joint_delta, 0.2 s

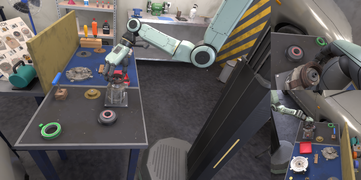R joints 13 2 101 35 -91 -68, 509 29 158, 0 0 -100, 50 87 0, 67, tips 20 12 149, 31 98 150, 8 98 150, -13 49 71. Torso joints 837. Base. Camera 291 645 582, 14 -78 -61, -96 -25 9

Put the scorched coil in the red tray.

R500504526500474518486t503540492i498478497m500480495r500501497 B500500500
